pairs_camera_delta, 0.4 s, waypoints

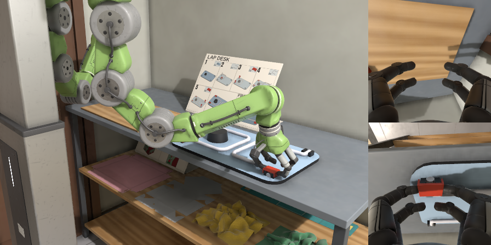R 280 145 1106, 24 81 53, -69 -24 68, 38, tips 18 -24 131, 18 29 131, -18 16 127, -18 -16 127. L -346 -166 1753, 8 78 62, -71 -39 59, 52, tips 19 34 133, 18 -34 133, -18 -34 133, -18 34 133. Base. Camera 518, 0 -95 -32

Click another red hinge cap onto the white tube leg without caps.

R: position x=+0 y=+13 z=+5 rotation rx=-0.6 ry=+0.0 rz=-0.1 grip=-14 thumb thumb_x=+0 thumb_y=+8 thumb_z=-3 index index_x=+0 index_y=-13 index_z=-4 middle middle_x=+0 middle_y=+0 middle_z=+0 ring ring_x=+0 ring_y=+0 ring_z=+0 | L: position x=+0 y=+0 z=+0 grip=+1 thumb thumb_x=+0 thumb_y=+1 thumb_z=+0 index index_x=+0 index_y=+0 index_z=+0 middle middle_x=+0 middle_y=+0 middle_z=+0 ring ring_x=+0 ring_y=-1 ring_z=-1 | base forward=+0 left=-1 turn_left=+0.0
